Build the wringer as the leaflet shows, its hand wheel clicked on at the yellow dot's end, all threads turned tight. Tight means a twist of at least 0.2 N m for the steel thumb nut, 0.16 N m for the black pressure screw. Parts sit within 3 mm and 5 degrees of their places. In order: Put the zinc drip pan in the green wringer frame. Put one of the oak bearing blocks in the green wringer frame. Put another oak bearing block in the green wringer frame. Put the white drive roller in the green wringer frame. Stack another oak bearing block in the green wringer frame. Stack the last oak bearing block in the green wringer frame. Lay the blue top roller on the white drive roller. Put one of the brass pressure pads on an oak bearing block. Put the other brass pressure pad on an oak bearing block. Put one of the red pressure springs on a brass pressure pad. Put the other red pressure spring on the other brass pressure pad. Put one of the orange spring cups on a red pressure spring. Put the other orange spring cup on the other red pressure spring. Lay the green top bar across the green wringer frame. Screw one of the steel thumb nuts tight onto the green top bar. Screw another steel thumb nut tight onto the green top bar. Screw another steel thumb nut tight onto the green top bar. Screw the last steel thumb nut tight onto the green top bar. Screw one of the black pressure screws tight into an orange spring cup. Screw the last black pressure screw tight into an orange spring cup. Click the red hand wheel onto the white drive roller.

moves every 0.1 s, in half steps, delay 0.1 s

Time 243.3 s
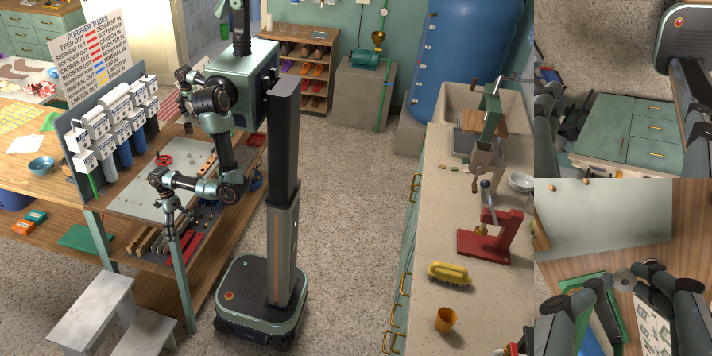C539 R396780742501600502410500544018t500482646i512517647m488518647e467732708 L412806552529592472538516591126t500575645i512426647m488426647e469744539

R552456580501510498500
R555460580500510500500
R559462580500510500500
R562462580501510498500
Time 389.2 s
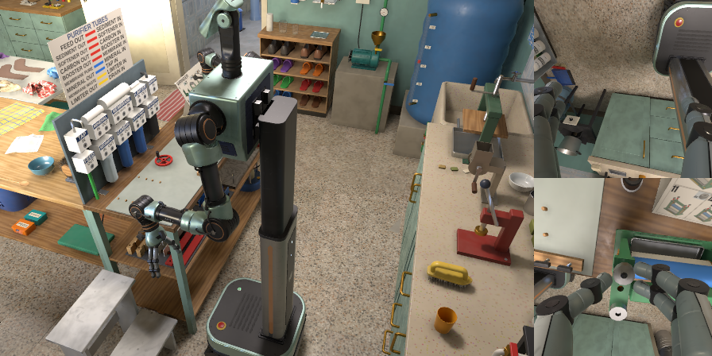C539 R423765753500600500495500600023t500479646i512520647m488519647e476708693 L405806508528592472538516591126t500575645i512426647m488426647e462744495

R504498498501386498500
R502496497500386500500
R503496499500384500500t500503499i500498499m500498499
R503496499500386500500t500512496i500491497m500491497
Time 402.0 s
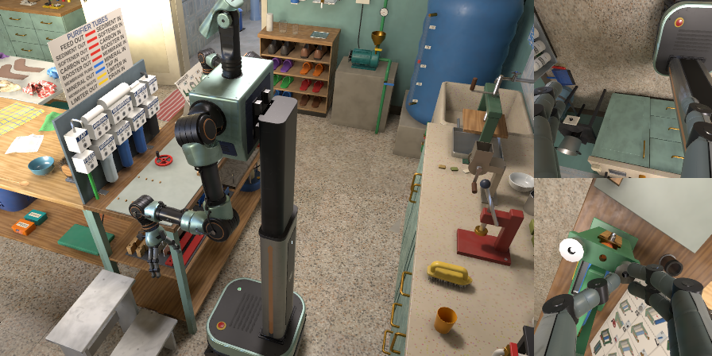C539 R424765754500600500406500466008t500488644i512513645m488513645e476707693 L405805508528592472538516591126t500575645i512426647m488426647e462744495

R499498497500386500500t500495502i500503501
R501498498501384498500
R499500497501386498500
R499504497500386500500
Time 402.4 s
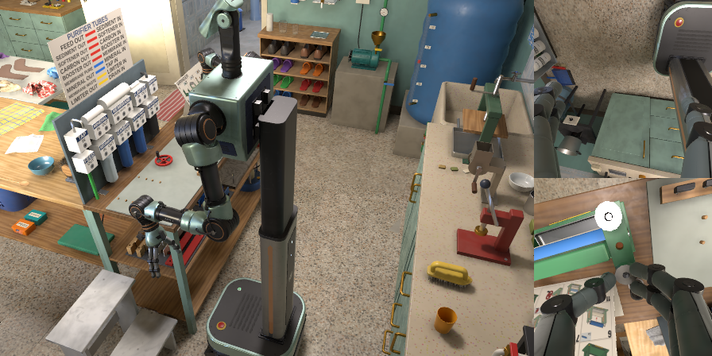C539 R423765754500600500464500407015t500483645i512516646m488516647e475707693 L405806508528592472538516591126t500575645i512426647m488426647e462744495

R499506497500386500500
R499508497500388500500
R501508498500452500500
R503504499502546501500
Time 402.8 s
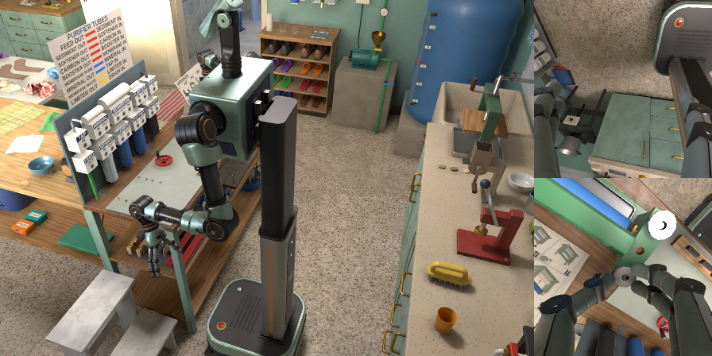C539 R423767753500600500541500409017t500483646i512517647m488516647e474708692 L405806507528592472538516591126t500575645i512426647m488426647e462744495

R504502501502600501500
R504502501500614500500
R503502499500616500500
R504502498500618500500i500499500m500498499
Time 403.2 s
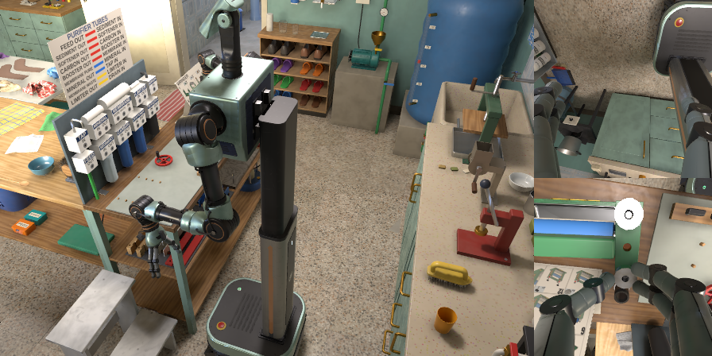C539 R423767754500600500474500404018t500482646i512517646m488518647e474708692 L405806507528592472538516591126t500575645i512426647m488426647e462744495

R504502498502618501500m500497499
R503500499502618501500i500499501
R503500499500616500500m500497499
R504502498500618500500t500501500
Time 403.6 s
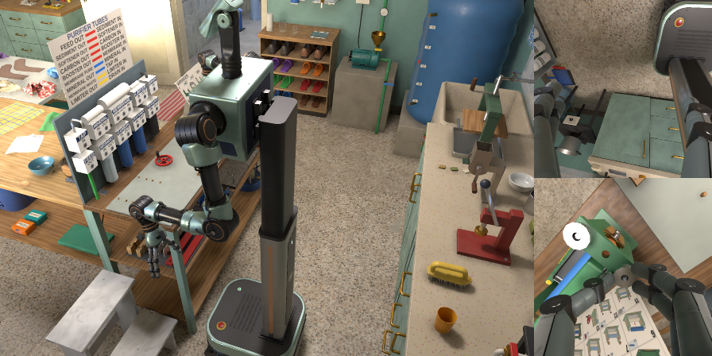C539 R424767753500600501410500456017t500483645i512517647m488517647e475708692 L405806507529592472538516591126t500575645i512426647m488426647e462744495

R502502497500618500500
R502502497502620501500i500499500
R502502497502618501500m500497500
R502502497499618502500
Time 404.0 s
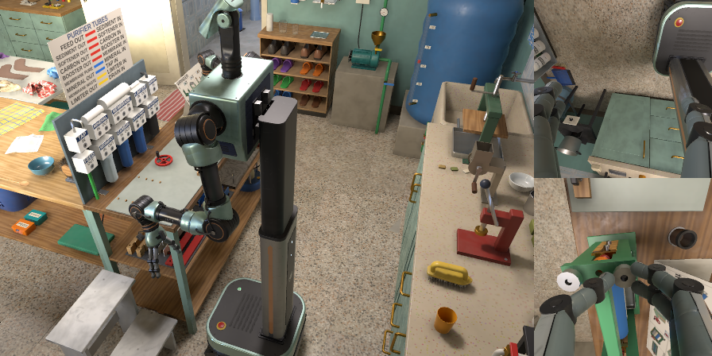C539 R424767753500600501408500539017t500482646i512516647m488517646e475708692 L405806507528592472538516591126t500575645i512426647m488426647e462744495

R501502498499618502500t500501499
R501502498500618500500
R501502498500618500500m500498499
R499502497500616500500t500502499
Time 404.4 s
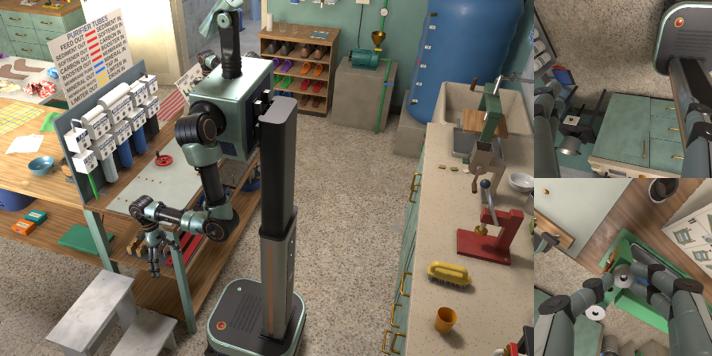C539 R423767753500600500470500595017t500482645i512516647m488516647e475708692 L405806507528592472538516591126t500575645i512426647m488426647e462744495

R499502497500618500500
R499502497500616500500i500500499
R499502497502618501500t500503499
R500500500502618501500t500503500
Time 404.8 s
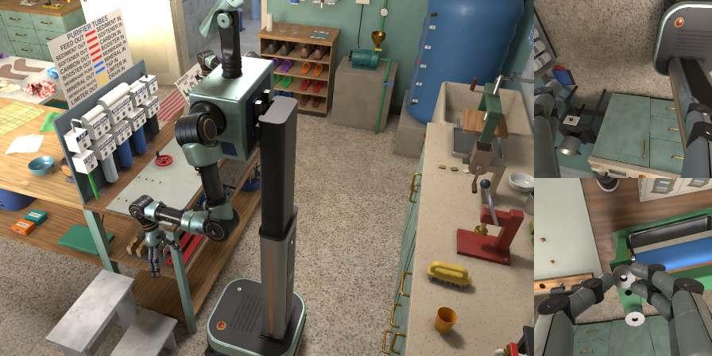C539 R423767753500600500552500585017t500482645i512516647m488516646e474708692 L405806508528592472538516591126t500575645i512426647m488426647e462744495

R504502498499616502500t500501500m500498499
R503500495499618502500t500504499i500497500m500495499
R502500497500616500500t500508497i500494498m500491497
R501500498500618500500t500511495i500492497m500488496
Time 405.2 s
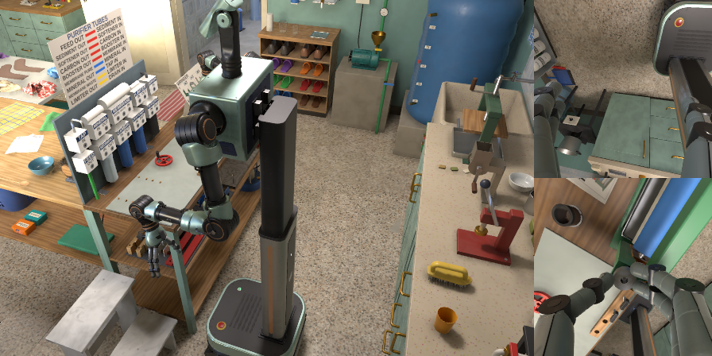C539 R423768753500600501599500517018t500482645i512516646m488518647e474708692 L405806508528592472538516591126t500575645i512426647m488426647e462744495

R501500498500616500500t500510496
R501498498500594500500t500509497i500494498
R499498497500548500500t500510497i500493498m500487496
Rt500511496i500496499m500486495
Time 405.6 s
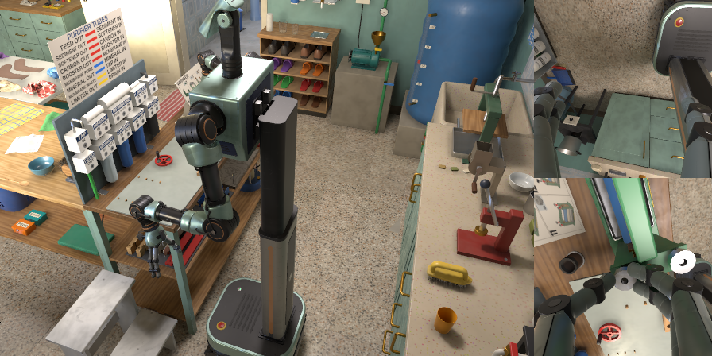C539 R423768754500600500584500446015t500483645i512514645m488518647e474708692 L405806508528592472538516591126t500575645i512426647m488426647e462744495

Rt500510496i500494498
Rm500487496
R498498496500478500500t500505498i500497499m500493498
R499492494499434502500t500501500i500499500m500499500
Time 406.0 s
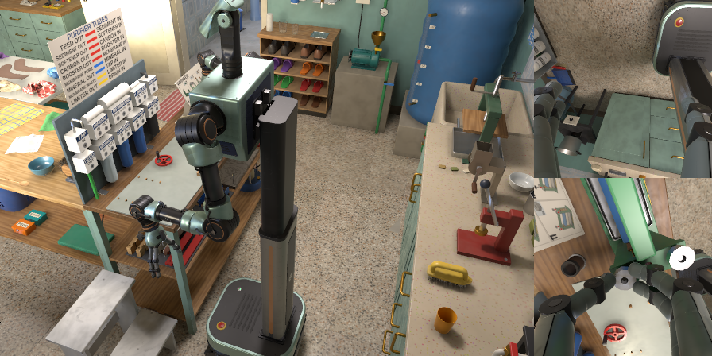C539 R423768754501600500584500446015t500483645i512514645m488518647e473708692 L405805508528592472538516591126t500575645i512426647m488426647e462744495

R499488494499400502500t500499500i500501500m500501500
R501488498502386501500t500498500i500500499m500503500
R502488504504382501500m500503500
R502494501500382500500i500500499
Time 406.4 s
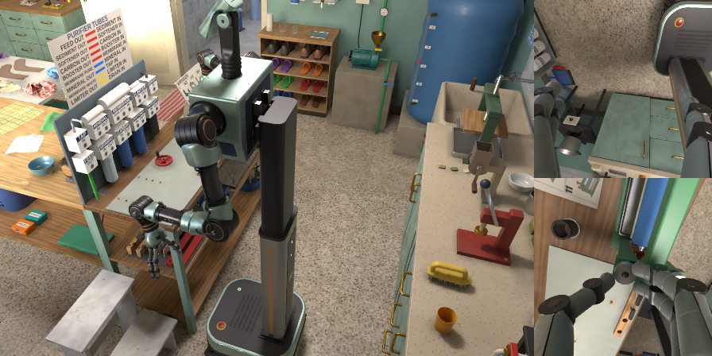C539 R422766753500600500599500515019t500482645i512517646m488519647e474708692 L405806507529592472538516591126t500575645i512426647m488426647e462744495

R504496498500384500500t500498501
R503496495500386500500i500502501
R504496493501386498500i500502501m500499500
R504496493500386500500t500499500
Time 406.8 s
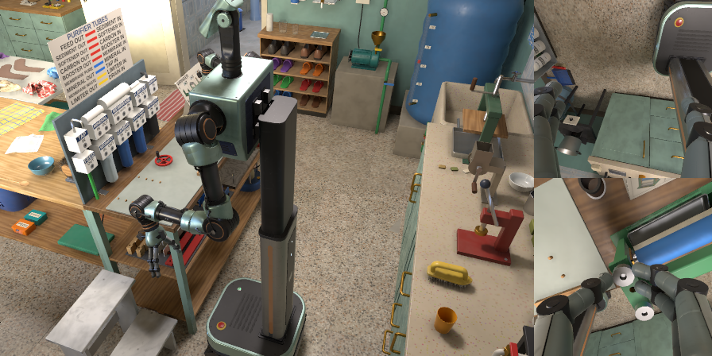C539 R423766753500600500553500585022t500480645i512518646m488520647e475708692 L405805508528592472538516591126t500575645i512426647m488426647e462744495

R505498496500384500500
R504498498500384500500i500501500
R503498499500384500500
R503496499500384500500
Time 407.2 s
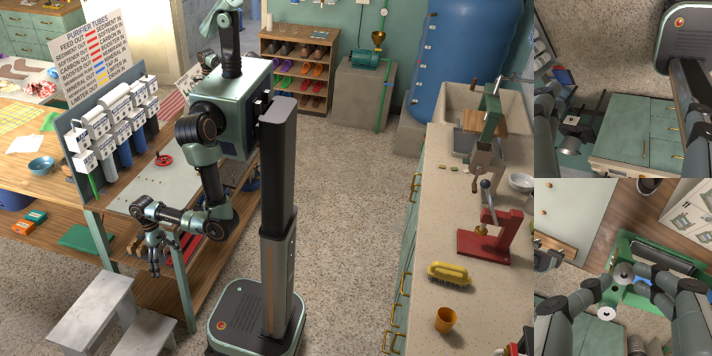C539 R423766753500600500471500596023t500479645i512519646m488520647e476708692 L405806508528592472538516591126t500575645i512426647m488426647e462744495

R504496498500384500500t500501500i500499500m500498500
R504496498501388498500t500504499i500497499m500496499
R503498499501386498500t500501500i500499500m500499500
R501498498500384500500t500505498i500496499m500495498
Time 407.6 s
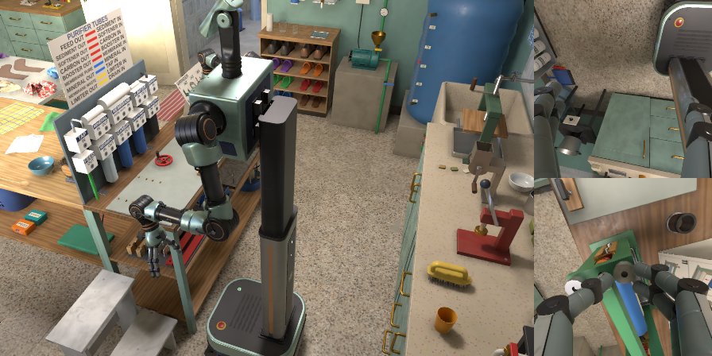C539 R424766753500600500409500541019t500481645i512518646m488517646e476708692 L405806508528592472538516591126t500575645i512426647m488426647e462744495

R501498498500386500500t500515494i500489496m500488495
R503496499500386500500t500504499i500498499m500497499
R503496499500386500500t500509497i500493498m500493498
R500496500500386500500t500492504i500505503m500506503
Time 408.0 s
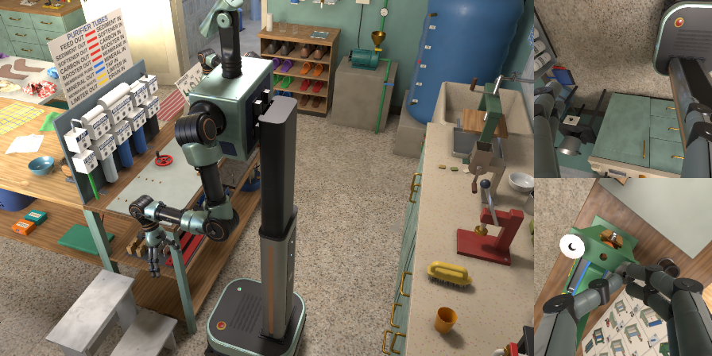C539 R424766753500600500409500458004t500490642i512512644m488511644e476708693 L405806508528592472538516591126t500575645i512426647m488426647e462744495

R498496499500386500500
R499498497500386500500
R499502497500384500500m500503501
R499506497500384500500
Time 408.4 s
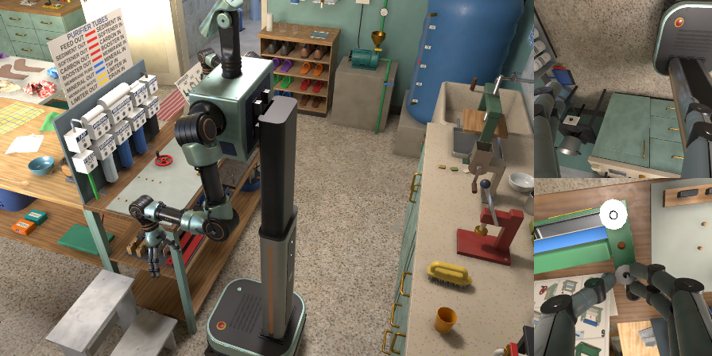C539 R423766754500600500472500404015t500483645i512516646m488515646e475707693 L405806508528592472538516591126t500575645i512426647m488426647e462744495

R501510496501386498500
R504514498503410499500
R504514501500488500500
R505514503500570500500
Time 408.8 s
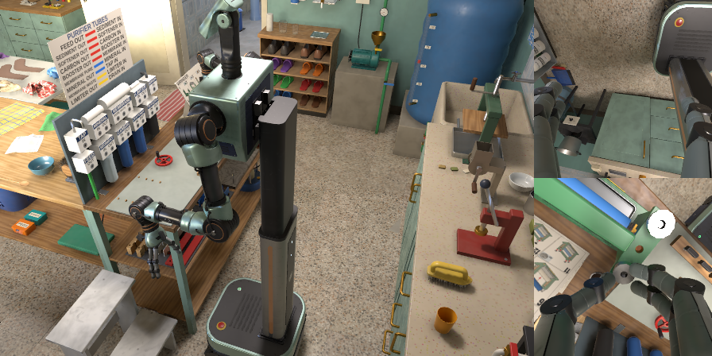C539 R423766753500600501540501408015t500483645i512514645m488516646e474707692 L405806507528592472538516591126t500575645i512426647m488426647e462744495

R505512503500608500500i500504503
R502512501502616501500
R503512499502618501500i500506504
R503512499500616500500i500507504
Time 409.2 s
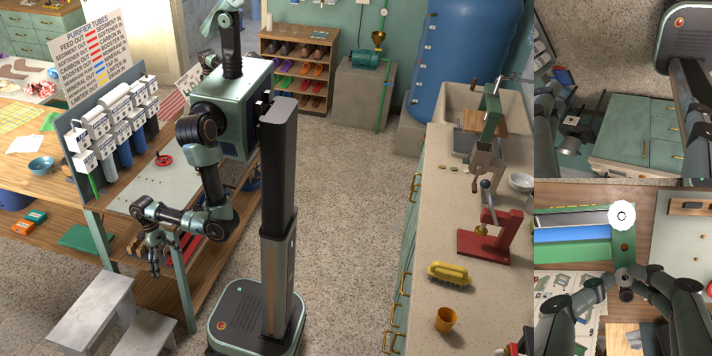C539 R424766753500600500466500406015t500483646i512513644m488517647e474707692 L405806507528592472538516591126t500575645i512426647m488426647e462744495

R502512501500620500500i500508505
R500512500502616501500i500509505
R502512501502616501500i500510505
R502514501500618500500i500511505
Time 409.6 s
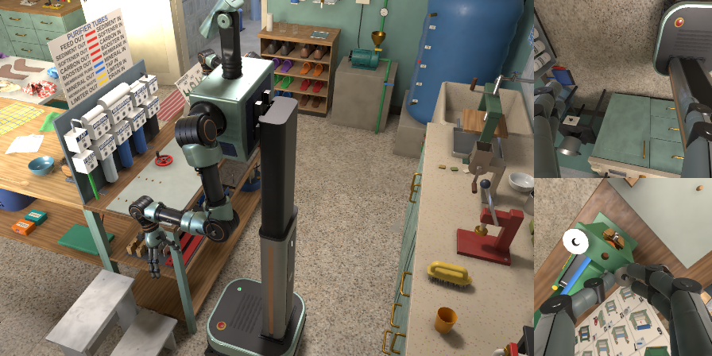C539 R424766753500600501407500464014t500483646i512512645m488516647e475708692 L405806507528592472538516591126t500575645i512426647m488426647e462744495

R502514501500620500500i500512505
R502514501500618500500i500512505
R502514501500618500500i500513505
R502514501500620500500i500514505
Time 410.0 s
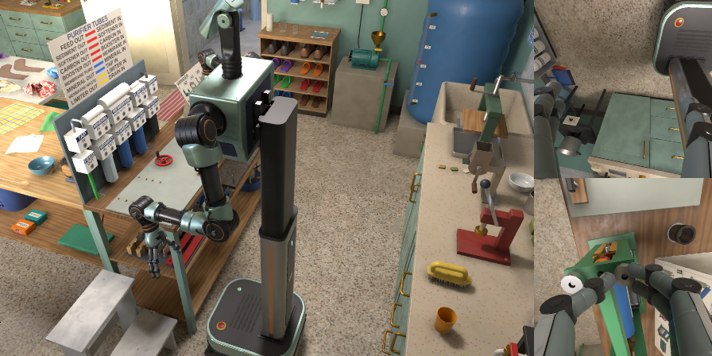C539 R423766752499600500412499547014t500483646i512512645m488516647e475708692 L405806507528592472538516591126t500575645i512426647m488426647e462744495

R503514499500618500500i500515505
R503514499498620499500i500516505
R502514501498616499500i500517505
R502514501499618497500i500517505
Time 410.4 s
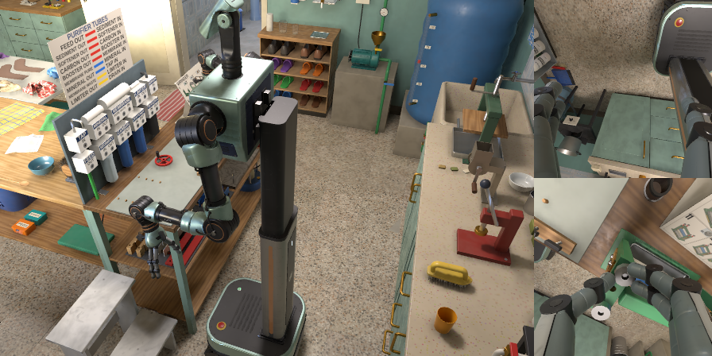C539 R423766752499600500478499598015t500483646i512513646m488516647e476708692 L405806507528592472538516591126t500575645i512426647m488426647e462744495

R502514501498618499500i500518505
R503514502498620499500i500519505
R503514502498618499500
R503514502498618499500i500519505
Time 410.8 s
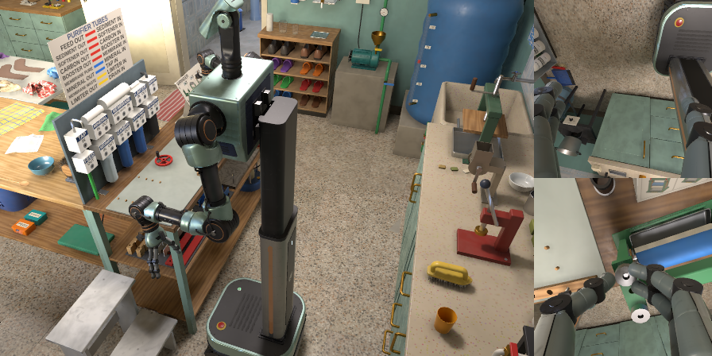C539 R422766752500600501559499580015t500483646i512514646m488517647e475708692 L405806507528592472538516591126t500575645i512426647m488426647e462744495

R505514503497616501500i500519505
R507514504497616501500
R508516503498616499500i500519505
R508516503498618499500m500498499
